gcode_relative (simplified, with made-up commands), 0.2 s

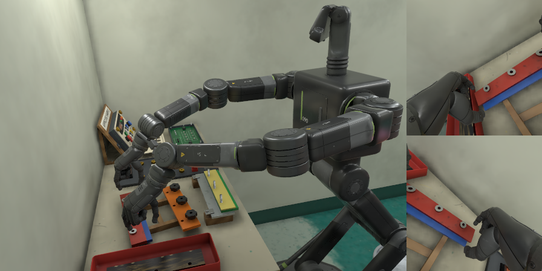R 712 -96 87, 1 0 -100, 99 14 1, 37, tips 15 11 124, 15 82 125, 6 44 75, -10 40 66, -22 39 60. L 681 132 86, 0 0 -100, -99 -14 0, 37, tips 15 -11 124, 15 -82 125, 6 -43 74, -10 -40 66, -22 -39 60. Base. Camera 638 870 637, -19 -90 -38, -97 23 -7

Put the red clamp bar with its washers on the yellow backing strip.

T1 G91 G1 X5.7 Y0.1 Z-4.0 A0.0 B0.2 C0.0 S36.8
T2 G91 G1 X5.4 Y0.0 Z-3.8 A0.0 B0.2 C0.0 S37.1
M100 (base) 14.5 0.0 0.0
